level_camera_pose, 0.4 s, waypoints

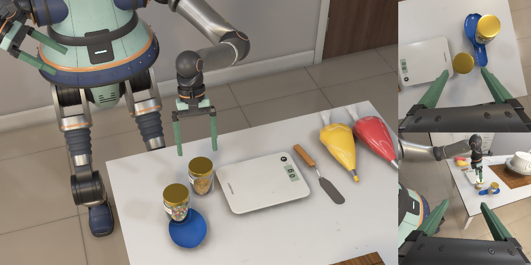R -401 870 1188, 83 55 -11, -12 -2 -99, 80. L -44 1053 1032, 5 93 -36, -99 -1 -17, 80. Camera 1182, -3 69 72, 100 4 0
R400718547583555489488498401080 L489763508505593464401499483080

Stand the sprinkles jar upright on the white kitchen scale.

L486757505504593464401499486080
